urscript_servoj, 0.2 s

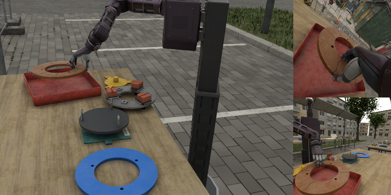R joints 94 11 -118 98 44 -60 98, 525 64 114, 5 1 -100, 98 19 5, 52, tips 12 8 105, 18 73 106, 3 72 106, -10 75 102, -23 68 92. Torso joints 742. Base. Camera -29 1461 651, 14 -90 -42, -98 -17 4
servoj([1.6377, 0.1911, -2.0621, 1.7108, 0.7757, -1.0457, 1.7059])
rq_move(90)
set_thumb([0.012, 0.008, 0.105])
set_index([0.018, 0.073, 0.106])
set_middle([0.003, 0.072, 0.106])
set_ring([-0.010, 0.075, 0.102])
set_little([-0.023, 0.068, 0.092])
set_torso([0.742])
set_base([0.000, 0.000, 0.0000])

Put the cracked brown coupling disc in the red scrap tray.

servoj([1.5251, 0.1937, -2.0275, 1.6524, 0.6668, -1.0555, 1.6902])
rq_move(137)
set_thumb([0.016, 0.054, 0.088])
set_index([0.017, 0.044, 0.100])
set_middle([0.003, 0.055, 0.101])
set_ring([-0.010, 0.068, 0.102])
set_torso([0.747])
